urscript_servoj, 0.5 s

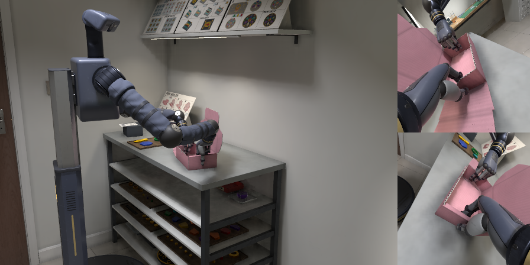R joints 40 37 -53 85 81 -64 -55, 511 -138 888, 1 -1 -100, 11 99 -1, 6, tips 15 31 125, 24 52 126, 6 53 124, -10 44 56, -22 41 51. L joints 38 30 -51 77 89 -62 -63, 516 87 879, -4 -17 -98, -11 98 -17, 0, tips 14 -41 124, 24 -54 126, 7 -54 126, -10 -44 56, -21 -41 49. Torso joints 809. Base. Camera -213 -1735 1457, 39 89 -23, 91 -41 0
servoj([0.6942, 0.6460, -0.9275, 1.4906, 1.4133, -1.1227, -0.9609]) # right
rq_move(238) # right
set_thumb([0.015, 0.031, 0.125]) # right
set_index([0.024, 0.052, 0.126]) # right
set_middle([0.006, 0.053, 0.124]) # right
set_ring([-0.010, 0.044, 0.056]) # right
set_little([-0.022, 0.041, 0.051]) # right
servoj([0.6701, 0.5303, -0.8899, 1.3445, 1.5610, -1.0862, -1.0913]) # left
rq_move(255) # left
set_thumb([0.014, -0.041, 0.124]) # left
set_index([0.024, -0.054, 0.126]) # left
set_middle([0.007, -0.054, 0.126]) # left
set_ring([-0.010, -0.044, 0.056]) # left
set_little([-0.021, -0.041, 0.049]) # left
set_torso([0.809])
set_base([0.000, 0.000, 0.0000])

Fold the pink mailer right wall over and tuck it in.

servoj([0.6869, 0.6561, -0.9174, 1.4899, 1.4323, -1.1249, -0.9684]) # right
rq_move(255) # right
set_thumb([0.015, 0.032, 0.125]) # right
set_index([0.024, 0.051, 0.125]) # right
set_ring([-0.010, 0.043, 0.056]) # right
servoj([0.6748, 0.5176, -0.8971, 1.3266, 1.5618, -1.0983, -1.0826]) # left
rq_move(254) # left
set_thumb([0.017, -0.054, 0.119]) # left
set_index([0.022, -0.045, 0.123]) # left
set_middle([0.006, -0.047, 0.123]) # left
set_ring([-0.010, -0.043, 0.055]) # left
set_little([-0.021, -0.041, 0.051]) # left
set_base([0.000, 0.000, -0.0002])
